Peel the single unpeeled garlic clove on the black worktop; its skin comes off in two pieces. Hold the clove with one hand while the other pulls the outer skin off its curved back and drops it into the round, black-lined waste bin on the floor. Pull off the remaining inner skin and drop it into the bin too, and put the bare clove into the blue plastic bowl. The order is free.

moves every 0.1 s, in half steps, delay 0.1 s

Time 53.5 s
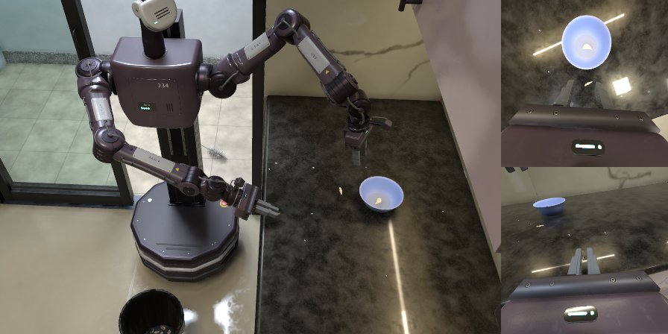C548 R523819487593530478477500403009e388773519 L589787516518598489449500414041e532708586

hold
hold
hold
R469496505502502500500
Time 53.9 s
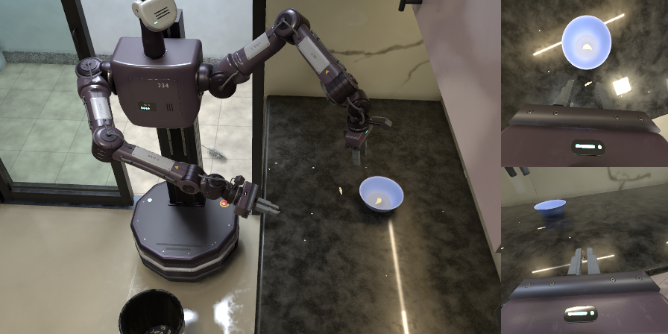C548 R523817487593530478477500403009e387772519 L589787516518598489449500414041e532708586

R435494508502506502500
R405492508504508504500
R389494510506508505500e403470481
R383504510505512507500e403474489
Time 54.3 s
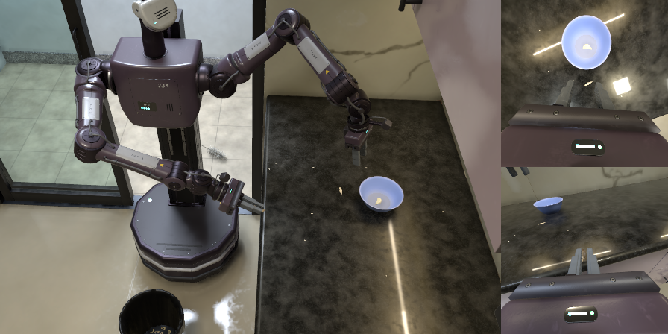C548 R507816488591533475473502404009e375770515 L589787516518598489449500414041e532708586

R385518506509516509500
R388538500513520513500
R390554494513524515500
R396564491515526517500 L498498502
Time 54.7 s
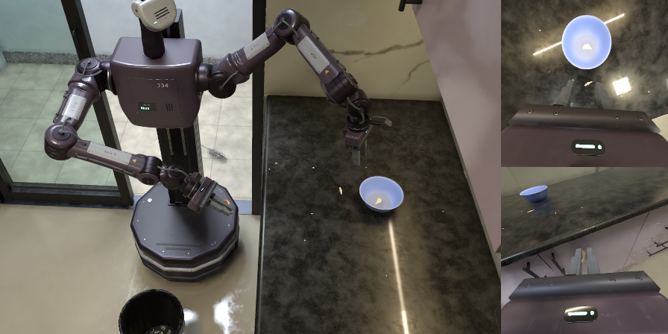C548 R482822488584542465459506409009e354766514 L589787517518598489449500414041e532708586

R401574487517530518500
R403580485517532518500e469510509
R405584488518530520500e475514510
R409584486516530520500e479522510
